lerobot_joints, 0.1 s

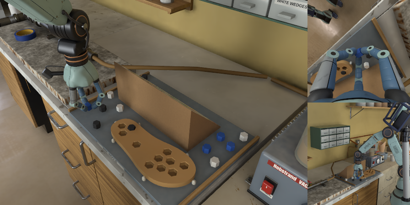R joints -9 14 115 -2 43 4, 408 66 64, 0 0 -100, 99 12 0, 15, tips 0 -14 144, 13 7 144, -15 8 145. Torso joints 271. Base. Camera 17 -454 554, 64 46 -62, 57 -82 -2
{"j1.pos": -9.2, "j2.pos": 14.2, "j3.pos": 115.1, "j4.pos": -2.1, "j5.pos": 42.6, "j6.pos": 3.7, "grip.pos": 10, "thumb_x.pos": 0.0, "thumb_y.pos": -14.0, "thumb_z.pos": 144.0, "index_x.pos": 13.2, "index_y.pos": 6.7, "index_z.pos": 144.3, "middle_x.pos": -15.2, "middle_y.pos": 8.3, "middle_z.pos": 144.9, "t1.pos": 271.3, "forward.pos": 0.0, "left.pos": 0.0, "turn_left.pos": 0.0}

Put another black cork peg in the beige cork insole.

{"j1.pos": -9.1, "j2.pos": 13.8, "j3.pos": 115.6, "j4.pos": -2.1, "j5.pos": 42.4, "j6.pos": -4.4, "grip.pos": 0, "thumb_x.pos": 0.0, "thumb_y.pos": 3.9, "thumb_z.pos": 134.0, "index_x.pos": -14.7, "index_y.pos": -3.7, "index_z.pos": 126.1, "middle_x.pos": 13.1, "middle_y.pos": -7.7, "middle_z.pos": 123.8, "t1.pos": 271.3, "forward.pos": -0.1, "left.pos": -0.1, "turn_left.pos": 0.0}
